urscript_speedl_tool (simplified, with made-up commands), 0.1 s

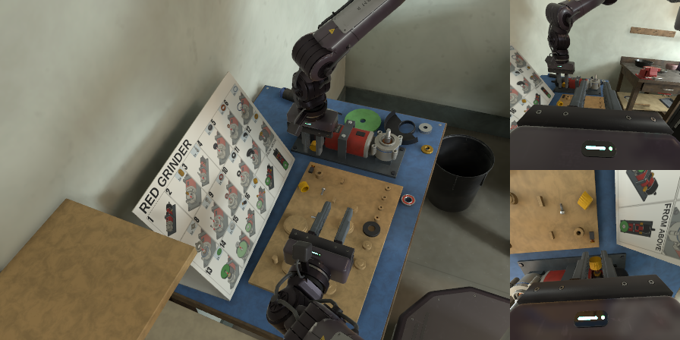R 50 831 784, 0 100 0, -90 0 43, 21. L 70 685 480, 43 0 90, 90 0 -43, 30. Base. Camera 898, -9 75 66, 99 12 0

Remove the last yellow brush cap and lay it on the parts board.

right: speedl(in_tool([0.246, -0.057, -0.018, 0.00, 0.00, 0.00]), a=5)
right: rq_move(255)
left: speedl(in_tool([0.000, 0.000, 0.000, 0.00, 0.00, 0.00]), a=5)
left: rq_move(186)
set_base([0.000, 0.000, 0.00])
